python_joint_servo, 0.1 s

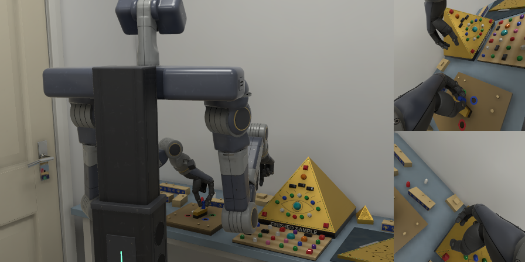R joints 30 11 -24 120 7 -93 -1, 442 -228 931, 0 0 -100, 100 0 0, 40, tips 15 19 125, 23 74 125, 7 74 125, -10 40 66, -21 39 60. L joints -14 6 -28 112 4 -80 -2, 354 -51 876, 0 0 -100, -71 71 0, 5, tips 15 -37 124, 24 -56 126, 6 -58 125, -10 -43 56, -22 -42 51. Torso joints 608. Base. Camera -1164 -520 1423, 94 30 -18, 30 -95 -2
right.servo_j([0.522, 0.192, -0.426, 2.099, 0.128, -1.625, -0.026])
right.gripper.move(0.040)
right.move_thumb(0.015, 0.019, 0.125)
right.move_index(0.023, 0.074, 0.125)
right.move_middle(0.007, 0.074, 0.125)
right.move_ring(-0.010, 0.040, 0.066)
right.move_little(-0.021, 0.039, 0.060)
left.servo_j([-0.238, 0.102, -0.492, 1.960, 0.070, -1.403, -0.032])
left.gripper.move(0.005)
left.move_thumb(0.015, -0.037, 0.124)
left.move_index(0.024, -0.056, 0.126)
left.move_middle(0.006, -0.058, 0.125)
left.move_ring(-0.010, -0.043, 0.056)
left.move_little(-0.022, -0.042, 0.051)
torso.move(0.608)
base.move(0.000, 0.000, 0.000)

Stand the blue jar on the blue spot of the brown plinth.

right.move_middle(0.007, 0.074, 0.126)
right.move_little(-0.022, 0.039, 0.059)
left.servo_j([-0.261, 0.062, -0.510, 1.928, 0.031, -1.331, 0.008])
left.gripper.move(0.000)
left.move_thumb(0.017, -0.047, 0.121)
left.move_index(0.022, -0.049, 0.123)
left.move_middle(0.006, -0.053, 0.123)
left.move_ring(-0.011, -0.042, 0.056)
